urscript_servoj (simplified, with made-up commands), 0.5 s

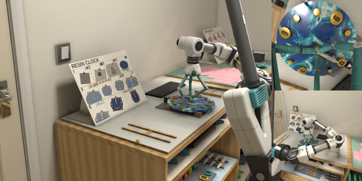R joints 125 54 -81 122 -70 103 -113, 441 -159 876, 0 1 -100, 100 7 0, 9, tips 0 -9 165, 10 6 167, -11 6 167. Torso joints 121. Base. Camera -286 1205 1418, 59 -75 -30, -78 -62 0
servoj([2.1834, 0.9412, -1.4106, 2.1290, -1.2255, 1.7994, -1.9681])
rq_move(242)
set_thumb([0.000, -0.009, 0.165])
set_index([0.010, 0.006, 0.167])
set_middle([-0.011, 0.006, 0.167])
set_torso([0.121])
set_base([0.000, 0.000, 0.0000])

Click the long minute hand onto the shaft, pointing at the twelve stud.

servoj([2.1874, 0.9407, -1.4048, 2.1273, -1.2181, 1.8059, -1.9673])
rq_move(244)
set_thumb([0.000, 0.004, 0.157])
set_index([-0.007, -0.004, 0.156])
set_middle([0.006, -0.004, 0.156])
set_base([0.000, 0.000, -0.0001])
